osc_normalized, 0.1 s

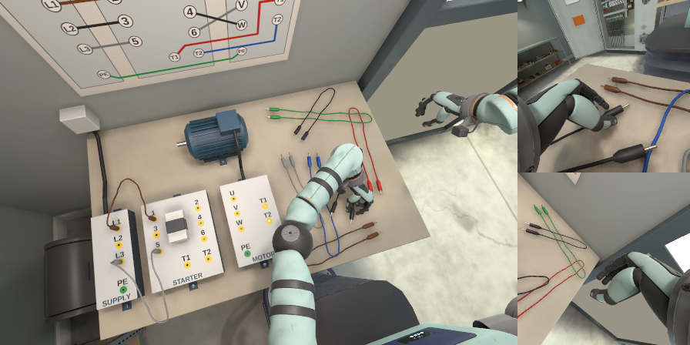R 555 -300 226, 0 0 -100, 100 0 0, 19, tips 13 24 104, 18 55 105, 3 55 105. L 385 -120 12, -43 25 -87, 50 87 0, 9, tips 13 -24 105, 13 -55 106, 5 -37 62. Base. Camera 336 256 781, 30 -14 -94, -27 -96 6

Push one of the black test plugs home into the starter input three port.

[0.000, 0.000, 0.000, 0.000, 0.000, 0.000, 0.51, 0.000, 0.000, 0.000, 0.000, 0.000, 0.000, 0.000, 0.000, 0.000, 0.001, 0.000, -0.003, -0.003, -0.006, -0.001, 0.98, 0.000, 0.000, 0.000, 0.000, 0.000, 0.000, 0.000, 0.000, 0.000, 0.000, 0.000, 0.000]
